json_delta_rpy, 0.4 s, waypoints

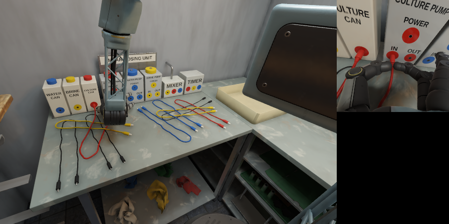R 870 100 847, 87 -32 -37, -29 -95 14, 2, tips 0 -15 157, 30 113 166, 0 11 160, -30 113 166. Camera 118 391 1332, 59 -58 -56, -67 -74 7

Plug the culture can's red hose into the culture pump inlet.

{"arm": {"position": {"x": 0.0, "y": -0.8, "z": 0.8}, "grip": 0.13, "thumb": {"thumb_x": 0.0, "thumb_y": -8.8, "thumb_z": 1.3}, "index": {"index_x": 0.0, "index_y": 11.0, "index_z": -9.0}, "middle": {"middle_x": 0.0, "middle_y": 9.7, "middle_z": 0.7}, "ring": {"ring_x": 0.0, "ring_y": 11.0, "ring_z": -8.0}}}
